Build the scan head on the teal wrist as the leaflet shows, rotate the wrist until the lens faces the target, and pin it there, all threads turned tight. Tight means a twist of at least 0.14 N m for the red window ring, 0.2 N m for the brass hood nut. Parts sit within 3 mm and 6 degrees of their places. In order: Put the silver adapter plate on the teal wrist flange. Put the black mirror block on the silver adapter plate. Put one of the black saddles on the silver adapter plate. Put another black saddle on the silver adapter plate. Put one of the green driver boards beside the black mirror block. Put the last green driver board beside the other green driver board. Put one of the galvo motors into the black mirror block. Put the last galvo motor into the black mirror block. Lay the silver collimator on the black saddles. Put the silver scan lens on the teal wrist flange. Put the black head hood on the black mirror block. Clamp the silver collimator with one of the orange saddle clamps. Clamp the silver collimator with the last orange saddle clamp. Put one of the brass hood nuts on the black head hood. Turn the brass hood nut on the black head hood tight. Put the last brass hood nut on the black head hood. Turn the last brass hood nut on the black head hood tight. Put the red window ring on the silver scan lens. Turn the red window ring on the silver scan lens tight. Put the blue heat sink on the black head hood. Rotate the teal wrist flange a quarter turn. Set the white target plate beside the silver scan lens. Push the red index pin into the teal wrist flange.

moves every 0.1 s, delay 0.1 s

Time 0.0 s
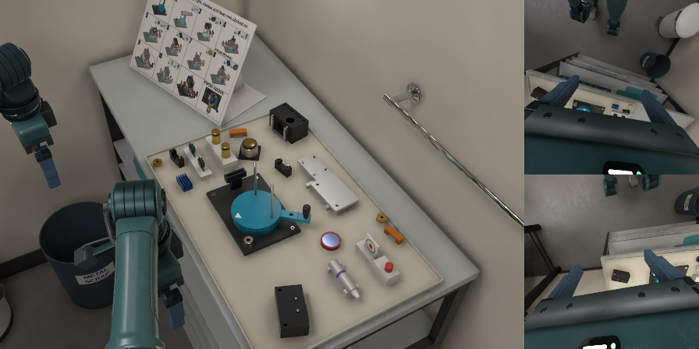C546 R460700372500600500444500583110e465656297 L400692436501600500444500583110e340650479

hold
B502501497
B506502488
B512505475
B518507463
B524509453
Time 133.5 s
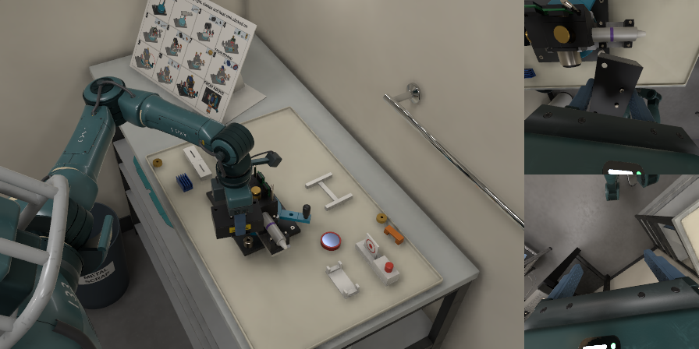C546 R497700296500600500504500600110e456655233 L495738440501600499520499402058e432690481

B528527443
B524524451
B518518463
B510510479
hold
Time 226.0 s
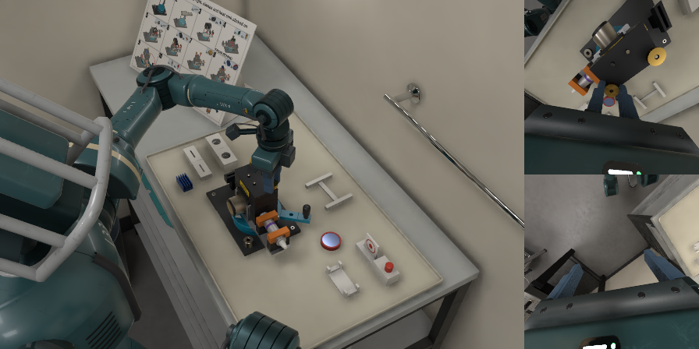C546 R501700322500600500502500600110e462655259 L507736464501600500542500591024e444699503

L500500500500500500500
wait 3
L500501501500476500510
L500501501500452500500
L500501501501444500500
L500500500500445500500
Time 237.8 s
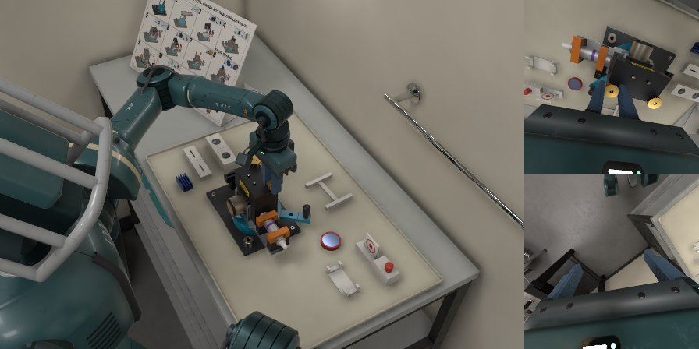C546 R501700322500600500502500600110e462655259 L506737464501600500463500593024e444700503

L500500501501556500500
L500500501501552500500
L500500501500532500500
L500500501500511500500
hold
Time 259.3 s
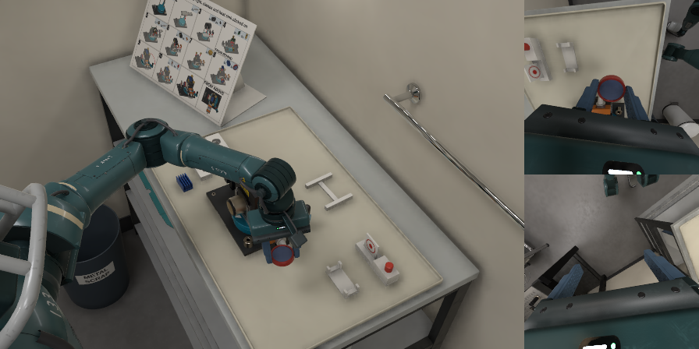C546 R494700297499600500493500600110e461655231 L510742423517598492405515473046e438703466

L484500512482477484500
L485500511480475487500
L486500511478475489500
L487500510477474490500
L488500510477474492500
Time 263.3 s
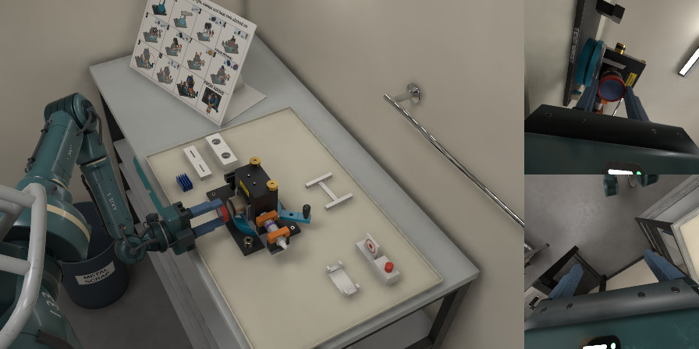C546 R494700297500600500493500600110e461655231 L480753461588499548493401512046e403696473

L504501503499500501500
L504500503
L504500503
L504500502
L504500502
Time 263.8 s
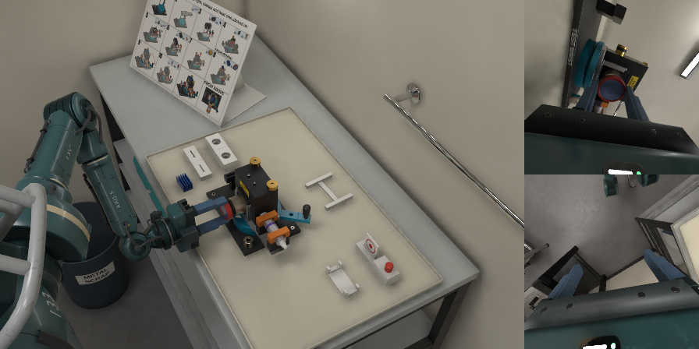C546 R494700297500600500493500600110e461655231 L482754463588500548493401513046e403695473

L504500502
L504500502
L504501502
L506501503
L500501500
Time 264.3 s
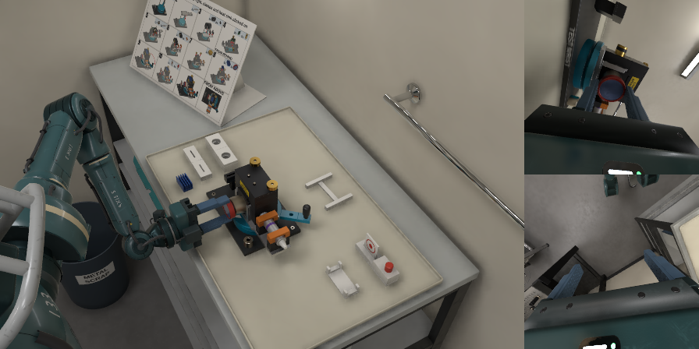C546 R494700297500600500493500600110e461655231 L483753463588500548493401512046e404696473

L500501500500500500500
hold
hold
hold
hold
L501500500520500512500
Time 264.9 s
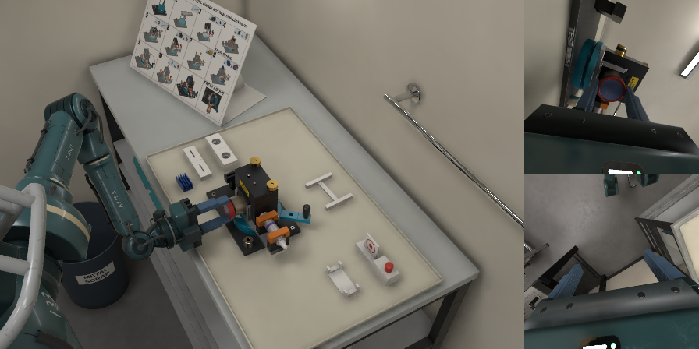C546 R494700297500600500493500600110e461655231 L483753463588499548493401512046e404696473

L502500501540500523500
L502500501547501526500
L502500500548501526500
L502500500548500527500
L502500500547500527500
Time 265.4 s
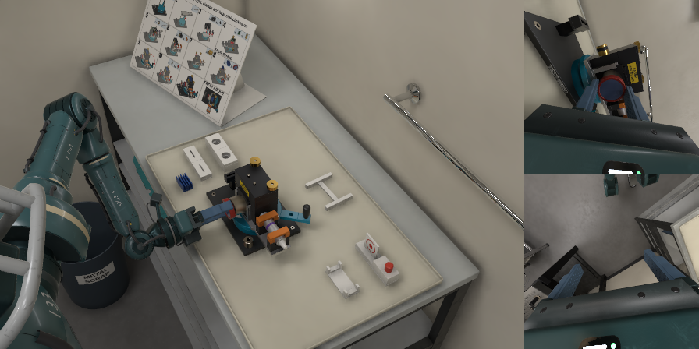C546 R494700297500600500493500600110e461655231 L483753463588499548531424443046e404695473

L502500500548501527500
L502500500548501527500
L502501500548500526500
L502501500548500526500
L502501500548500527500
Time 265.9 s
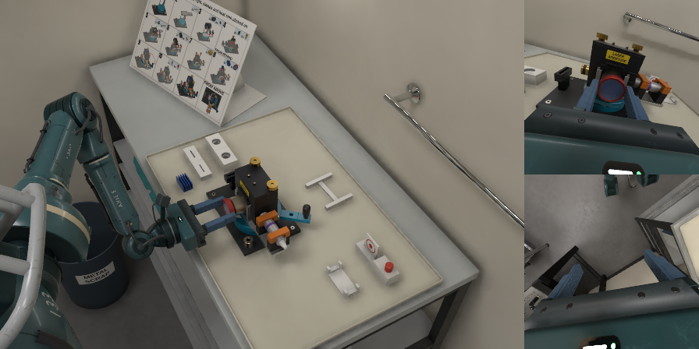C546 R494700297500600500493500600110e461655231 L483753463588499548547516413046e404696473

L502501500548500527500
L502501500547501527500
L502501500547501527500
L502501500548500527500
L502501501548500527500
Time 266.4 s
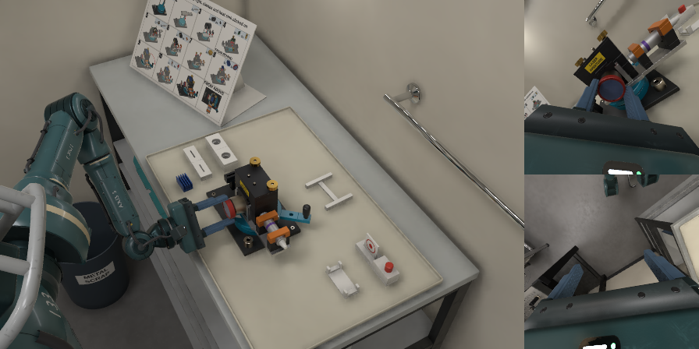C546 R494700297500600500493500600110e461655231 L483753463588500548518593467046e404696473

L501501501548501527500
L501501501541501523511
L502501501508500505500
L501500500472499486500
L500500500455499476500
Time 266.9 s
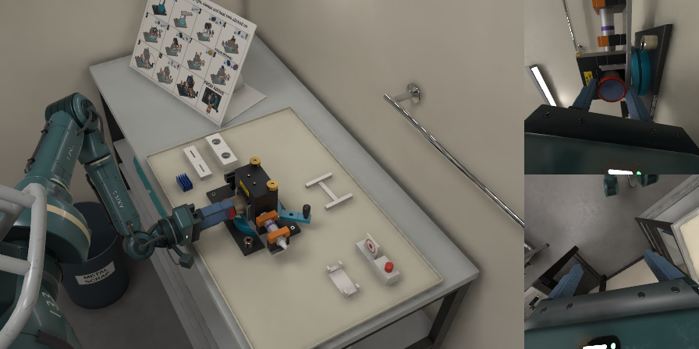C546 R494700297500600500493500600110e461655231 L484753463588500547492598516057e404696473

L500499500453500474500
L500499500453500474500
L499499500452500474500
L499500500452499474500
L500500501453499474500
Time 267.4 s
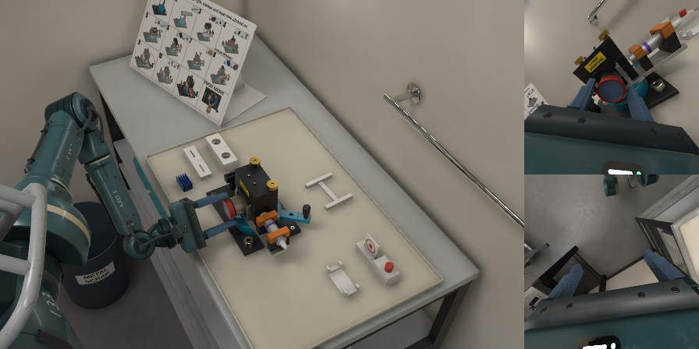C546 R494700297500600500493500600110e461655231 L483753463588500547535566434057e404695473

L500500501453500474500
L500500501452500474500
L500500501452500474500
L499500500452499475500
L499500500453499475500
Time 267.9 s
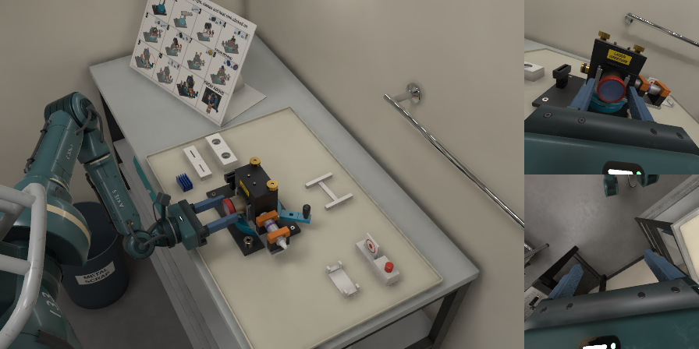C546 R494700297500600500493500600110e461655231 L483753464588500547545470416057e404695473

L500500501453499474500
L500500501453500474500
L500501500452500474500
L500501500452499474500
L500501500459499478460
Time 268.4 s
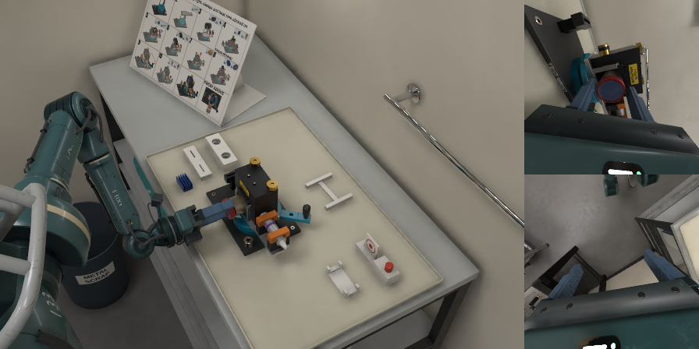C546 R494700297500600500493500600110e461655231 L483753464588500547511403479057e404695473

L500500500493500496460
L500499500528501515460
L500499500544501524460
L500499500548500526490
L500499500548500526490
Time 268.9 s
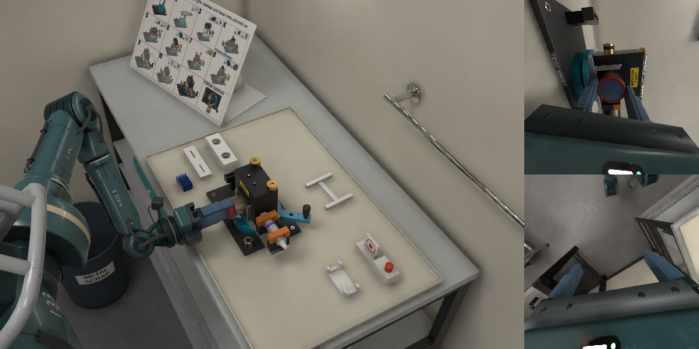C546 R494700297500600500493500600110e461655231 L483753464588500547523412458047e404695473

L500500499548501526490
L501500499548501526500
L501500499548501526500
L501500499547501526500
L500500499547501526500
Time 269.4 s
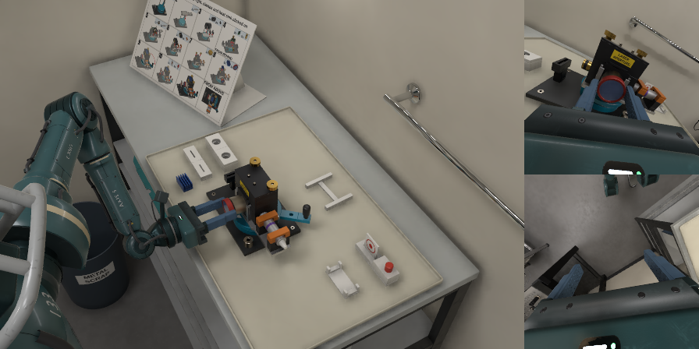C546 R494700297500600500493500600110e461655231 L483753464588500548548496412047e404695473

L500501499547501526500
L501501499546501525500
L500501499535501519500
L500501499522501513500
L500501499516501510500
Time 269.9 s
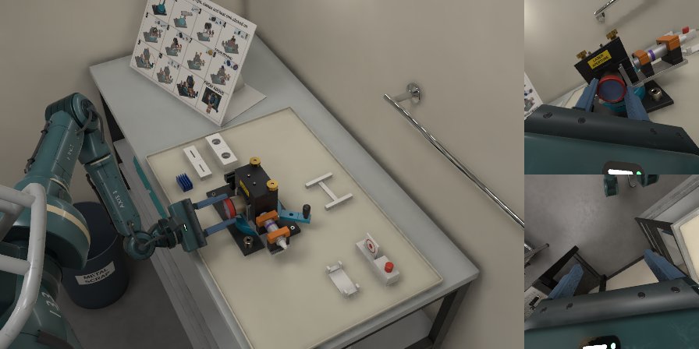C546 R494700297500600500493500600110e461655231 L484753463588499548533574441047e404696473

L500501499515501509500
L500501499515500509500
L500501499517500510500
L500501500528501517500
L500501500540501523500
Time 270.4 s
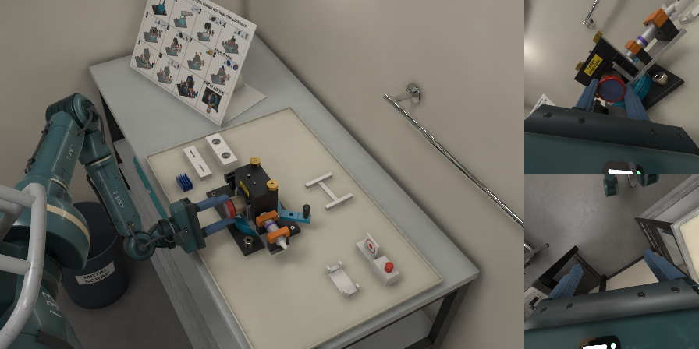C546 R494700297500600500493500600110e461655231 L484753463588499548517594470047e404696473

L500501500546501526500
L500501500544500525500
L500501500528500516500
hold
L500501500
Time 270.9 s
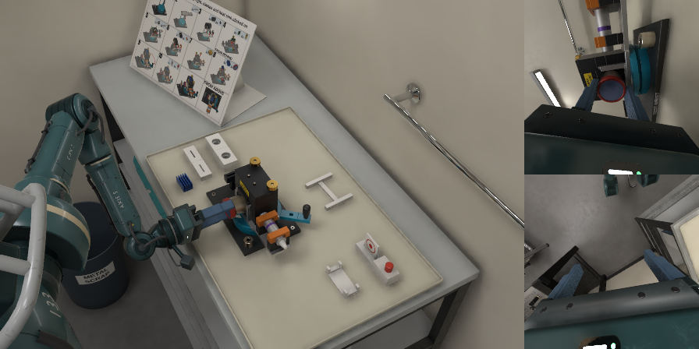C546 R494700297500600500493500600110e461655231 L484753463588499548481591536047e404696473

hold
L500501500496500499510
L500501500480500490500
L500499500462500480500
L500498500454500475500
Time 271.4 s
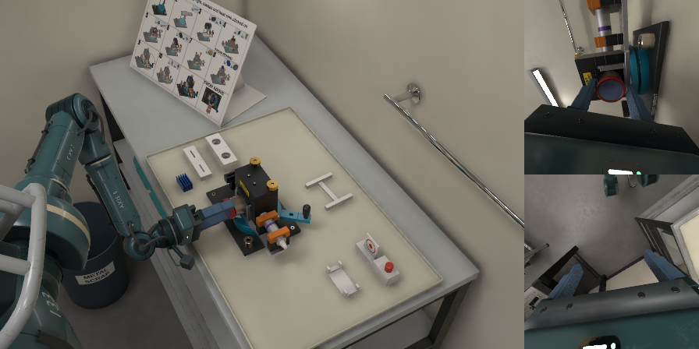C546 R494700297500600500493500600110e461655231 L484754463588500548491598516057e404696473

L500499500452499474500
L500500500452499474500
L500500500453500474500
L500499501453500474500
L500499501452499474500
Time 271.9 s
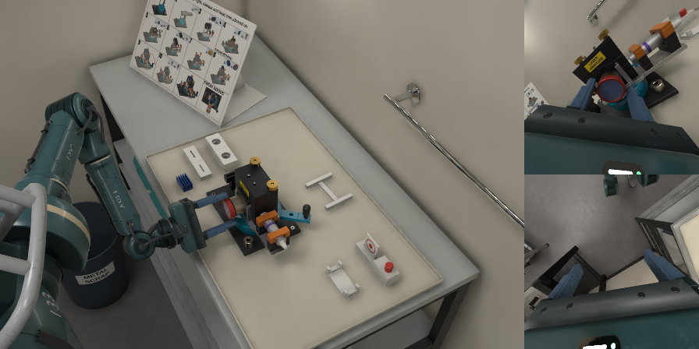C546 R494700297500600500493500600110e461655231 L484753463588500547535567434057e404695473

L500500501452499474500
L500500500452500474500
L500500500453500474500
L499500501453499474500
L499500501452499474500
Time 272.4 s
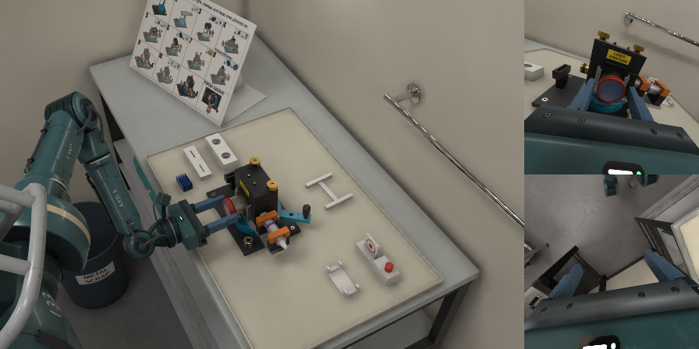C546 R494700297500600500493500600110e461655231 L484753463588500547546480414057e404695473

L500500501452500474500
L500500500453500474500
L500501500453500475500
L500501500452500475500
L500501501459499478460
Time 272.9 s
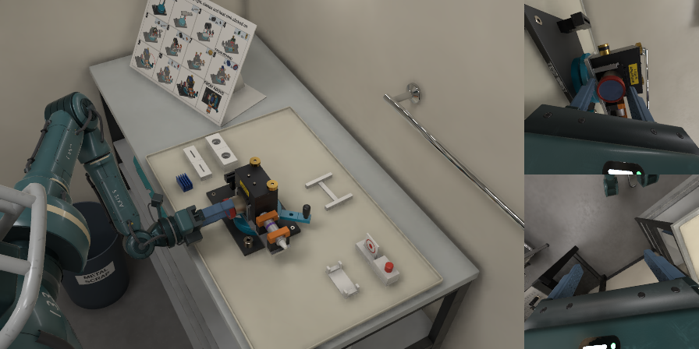C546 R494700297500600500493500600110e461655231 L483753464588500547511403479057e404695473

L500500500493499496460
L500500500528500515460
L500499500544501524490
L500499499548501526490
L500500499548500526490
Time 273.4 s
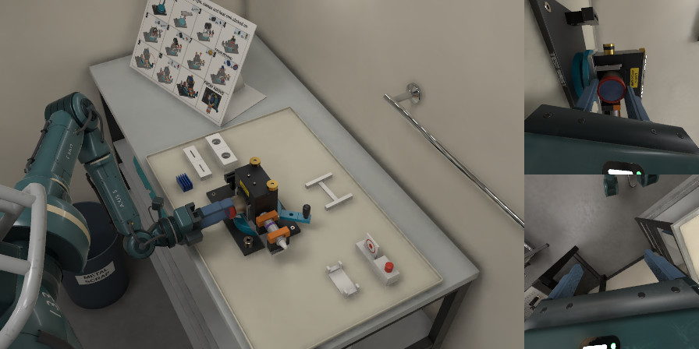C546 R494700297500600500493500600110e461655231 L483753464588500548523412458047e404695473

L500500499547500526500
L500500499547501526500
L500500499548501526500
L500500499548501526500
L500500499547501526500
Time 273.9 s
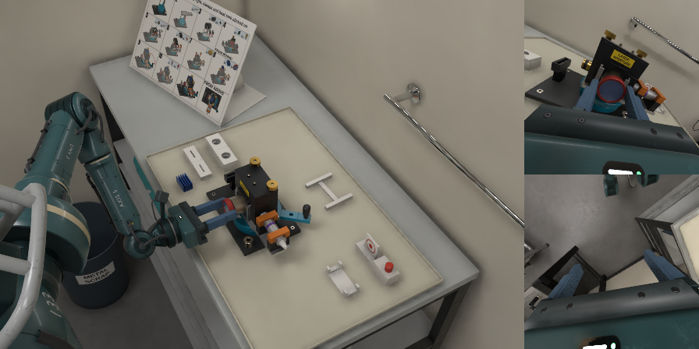C546 R494700297500600500493500600110e461655231 L484753464588499548548496412047e404695473

L500501499548501527500
L500501499548501527500
L500501499547500526500
L500501499547501526500
L500501499547501526500
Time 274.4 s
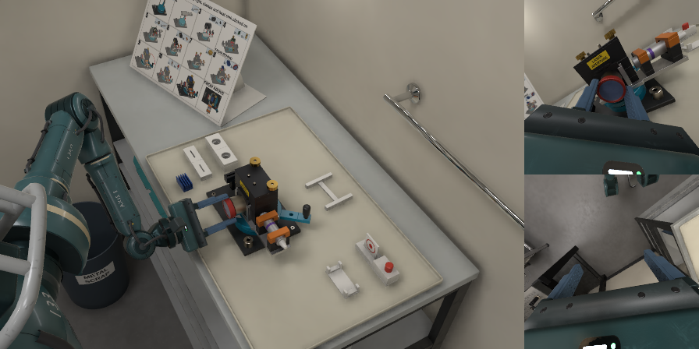C546 R494700297500600500493500600110e461655231 L484753463588499548527583452047e404696473

L500501499547501527500
L500501499548500527500
L500501500541501523510
L500501500507501505500
L500500500471500485500
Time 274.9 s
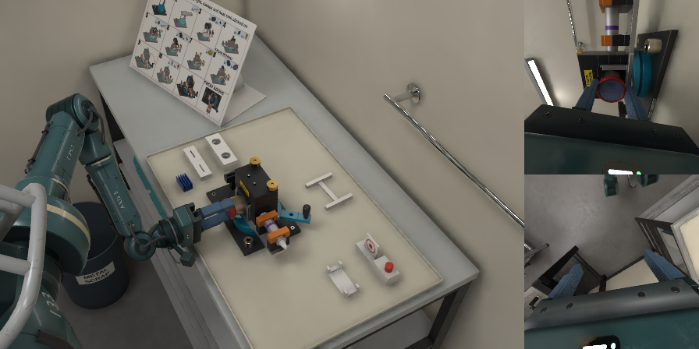C546 R494700297500600500493500600110e461655231 L484753463588500547486595527052e404696473

L500499500455499476500
L500499500453499474500
L500499500453500474500
L500499501452500474500
L500499501452500474500
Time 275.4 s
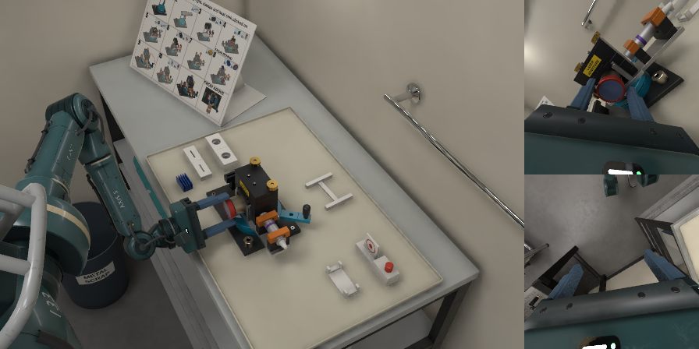C546 R494700297500600500493500600110e461655231 L484753463588500547528581448057e404695473

L500500500453499474500
L500500501453499474500
L500500501452500474500
L499500501452500474500
L499500500452500474500
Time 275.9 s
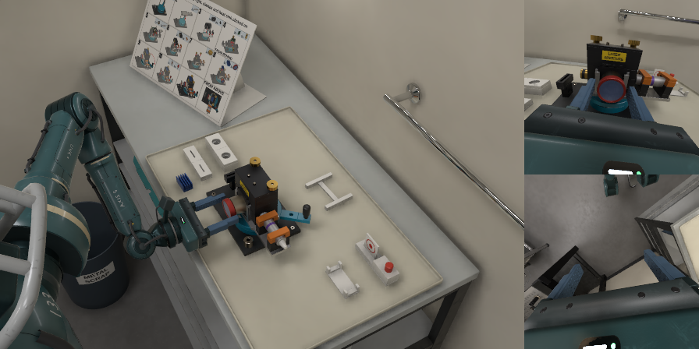C546 R494700297500600500493500600110e461655231 L484753464588500547547490412057e404695473

L500500500452499474500
L500500501453499475500
L500501501453500474500
L500501500452500474500
L500501500452499474500
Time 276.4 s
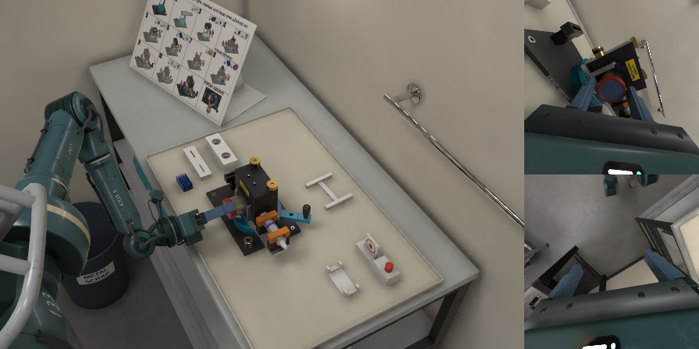C546 R494700297500600500493500600110e461655231 L484753464588500547520410462057e404695473

L500500500459499478460
L500500500493500496460
L500500500528501516460
L500500500544501525490
L500500500548500526490
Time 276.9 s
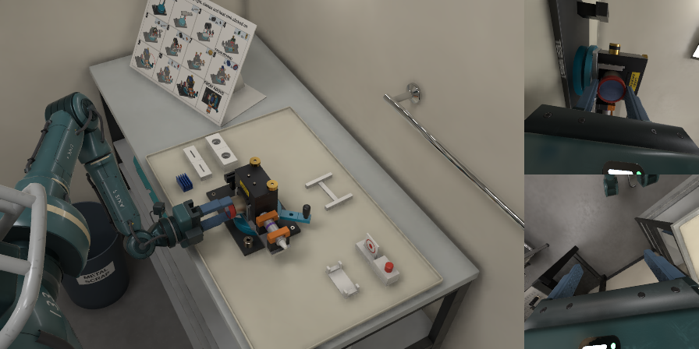C546 R494700297500600500493500600110e461655231 L484753464588500547514404474046e404695473

L500500499548500526490
L500500499548501526500
L500500499547501526500
L500500499547501526500
L500500499547500526500
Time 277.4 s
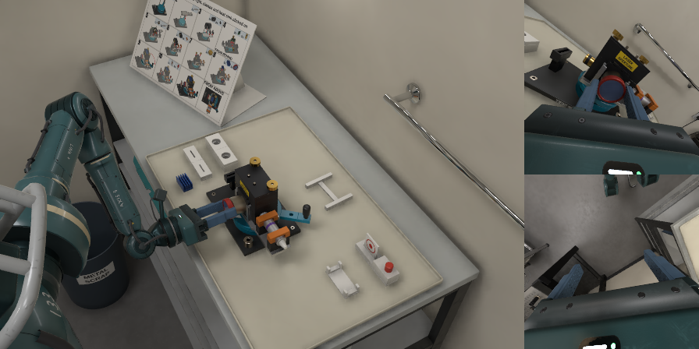C546 R494700297500600500493500600110e461655231 L484753464588500548546476415046e404695473

L500500499548501526500
L500500499548501526500
L500501499547501526500
L500501499547500526500
L500501499548500527500
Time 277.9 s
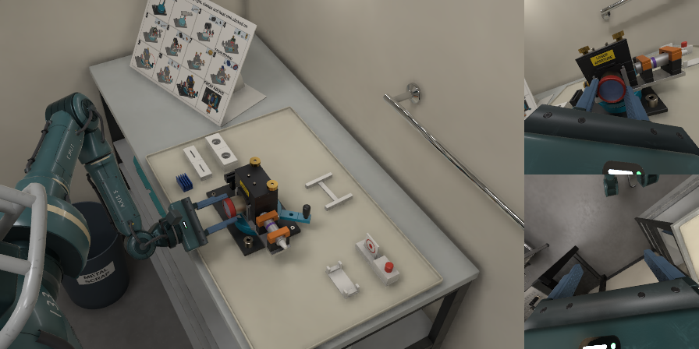C546 R494700297500600500493500600110e461655231 L484753463588499548534570438046e404696473

L500501499547501527500
L500501499547501527500
L500502499547500527500
L500502500544500525500
L499501500527500516500
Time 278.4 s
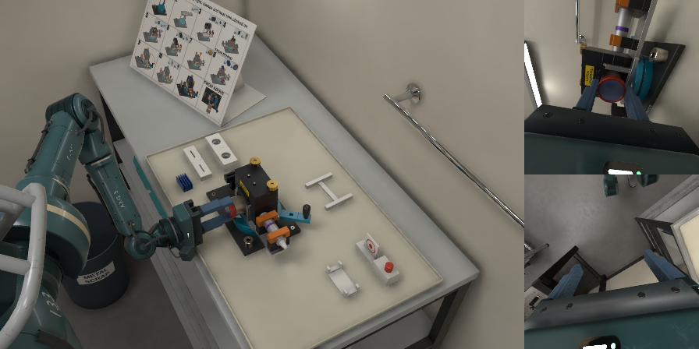C546 R494700297500600500493500600110e461655231 L484753463588499548490597521046e404696473

L499501500509500506500
hold
hold
L500501500480500490511
L500500499459500479500
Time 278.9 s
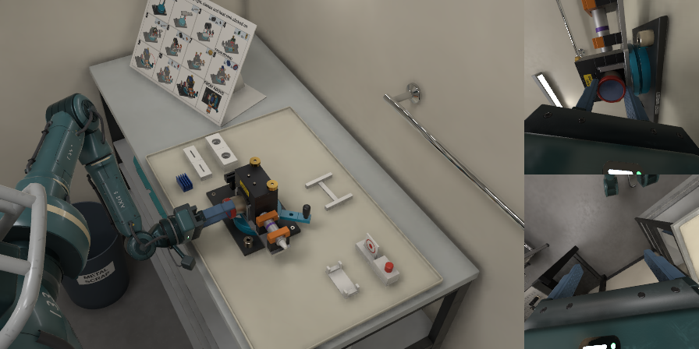C546 R494700297500600500493500600110e461655231 L484753463588499548483593533046e404696473

L500499500452500475500
L500499501453499475500
L500499500453499474500
L500499500452500474500
L500499500452500474500
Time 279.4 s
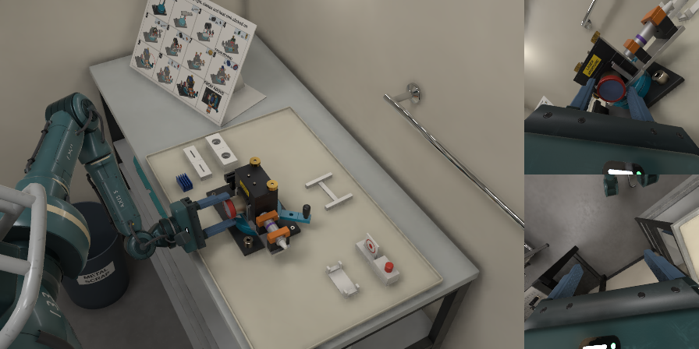C546 R494700297500600500493500600110e461655231 L484753463588500548528580448057e404695473

L500499501452499474500
L500500501452499474500
L499500501453499474500
L499500501453499474500
L500500500453500474500
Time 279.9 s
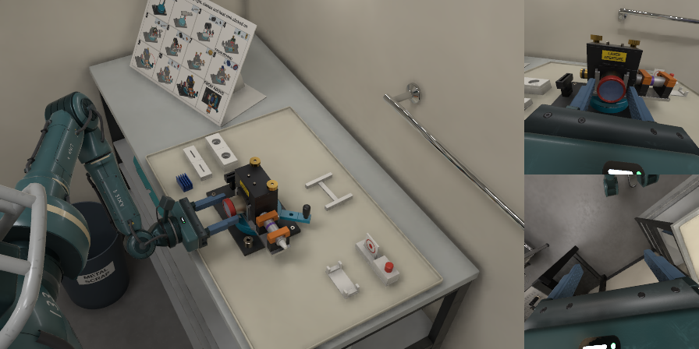C546 R494700297500600500493500600110e461655231 L484753464588500548548491413057e404695473

L500500500453500474500
L500501501452500474500
L500501501452499474500
L499501500452499475500
L499500500452500474500
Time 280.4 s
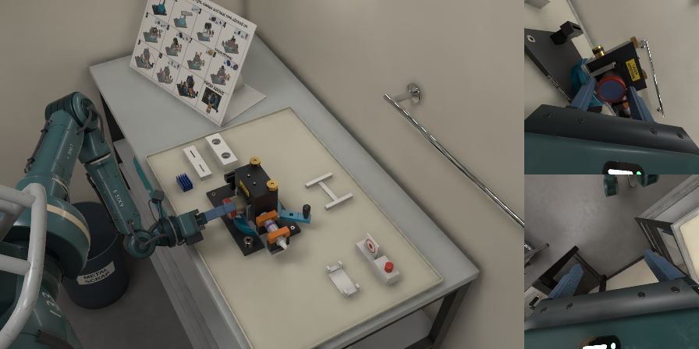C546 R494700297500600500493500600110e461655231 L484753464588500548521410462057e404695473

L500500500459500478494
L501500500493500496500
L500500500528500515500
L500499500545500524494
L500499500548500526500
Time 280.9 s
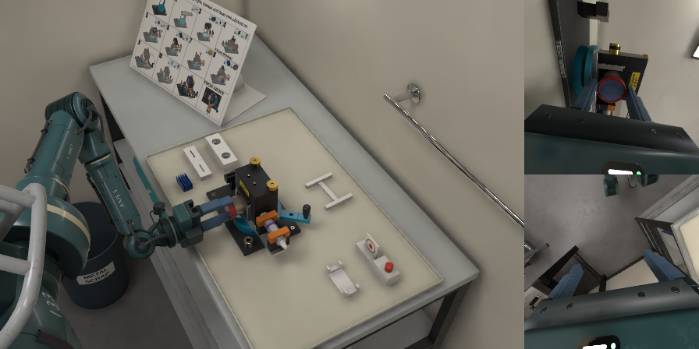C546 R494700297500600500493500600110e461655231 L484753464588500548514404474047e404695473

L501499500548501526494
L501500500547501526500
L501500499547500526500
L501500499548500526500
L501500499548501526500
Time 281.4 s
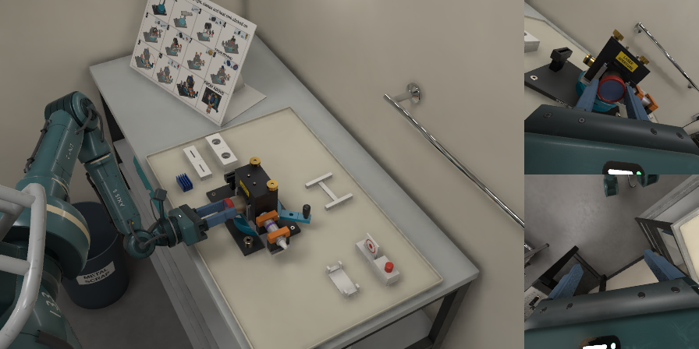C546 R494700297500600500493500600110e461655231 L484753464588500548547476415046e404695473

L501501499548501526500
L501501499547501526500
L501501499547501527500
L500501499547501527500
L500501499547501527500
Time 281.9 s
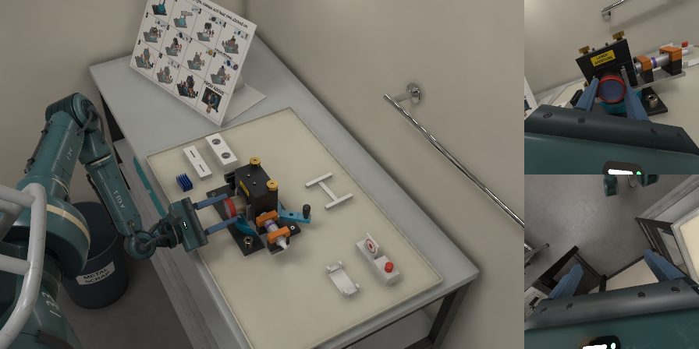C546 R494700297500600500493500600110e461655231 L484753463588499548534571438046e404696473

L500501500547501527500
L500501500547501527500
L500502500547501527500
L500502500541501523511
L500501500507500505500
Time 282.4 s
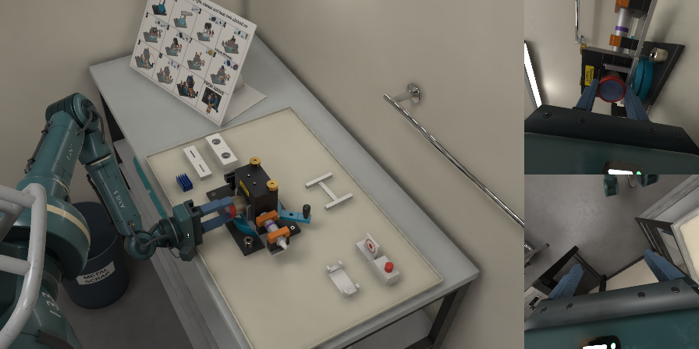C546 R494700297500600500493500600110e461655231 L484753463588499548490597520046e404696473

L500500500472500485500
L500499500455500476500
L500499500452500474500
L500499500452499474500
L500499501452499474500
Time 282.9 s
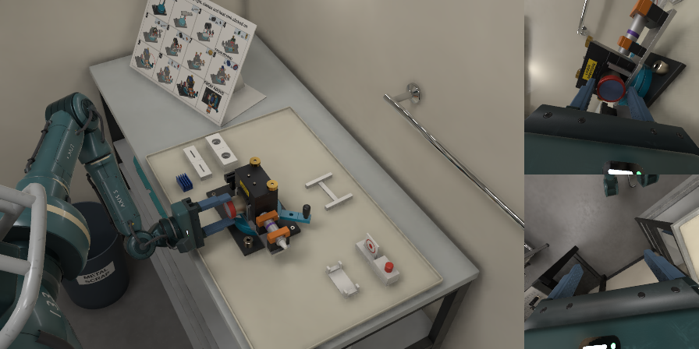C546 R494700297500600500493500600110e461655231 L484753463588500547520591463057e404696473

L500499501453499474500
L500499501453500474500
L500500500452500474500
L500500500452499474500
L500500501453499474500
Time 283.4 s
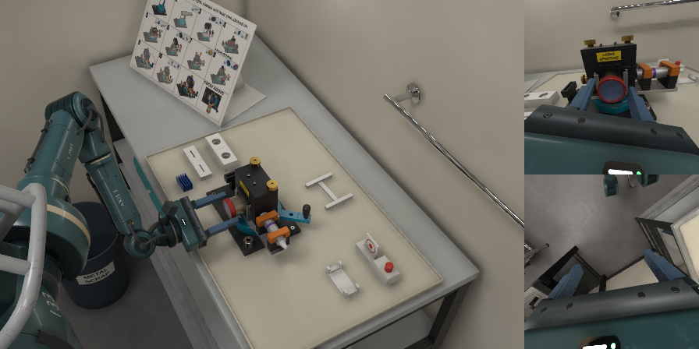C546 R494700297500600500493500600110e461655231 L484753463588500547547511412057e404695473

L500500501453500474500
L499500500452500474500
L499500500452499475500
L500501501453499475500
L500501501453500474500
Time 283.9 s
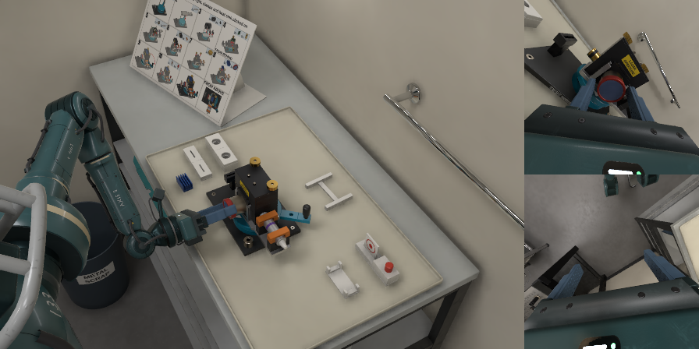C546 R494700297500600500493500600110e461655231 L484753464588500548529421447057e404695473

L500501500452500474500
L500501500459499478494
L500500500493500496500
L500499500528500515500
L500499500545500524494
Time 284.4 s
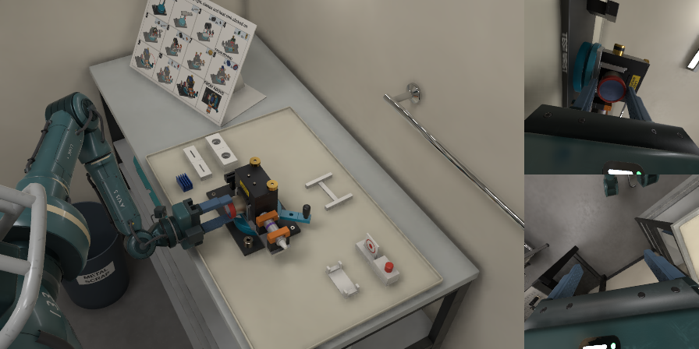C546 R494700297500600500493500600110e461655231 L484753464588500547505401491051e404695473

L500500500548500526500
L500500500548501527494
L500500499548501527500
L500500499548500526500
L501500499548500526500
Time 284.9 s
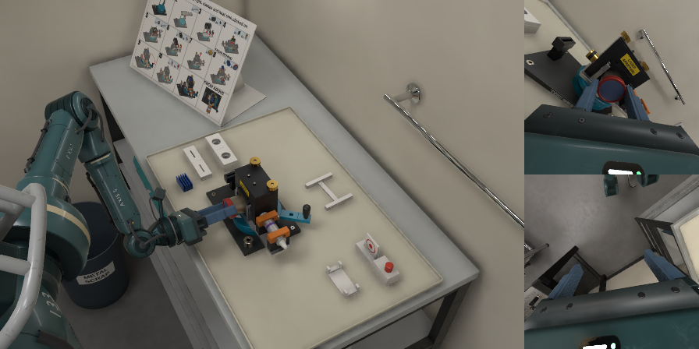C546 R494700297500600500493500600110e461655231 L484753464588500547543457420046e404695473

L501500499548501526500
L500500499548501526500
L500500499548501526500
L501501499546501526500
L500500500488500493500
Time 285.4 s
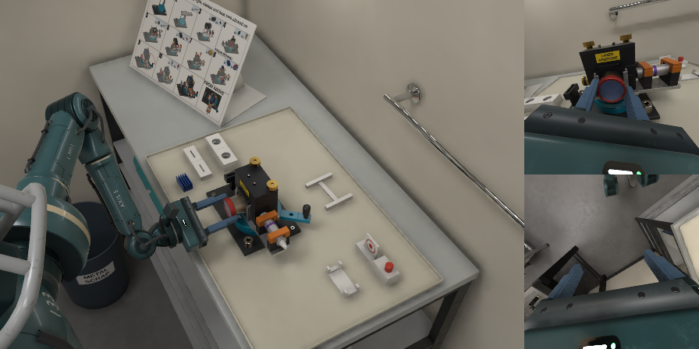C546 R494700297500600500493500600110e461655231 L484753464588499548543546422047e404696473

hold
hold
hold
hold
L500499500509500506500
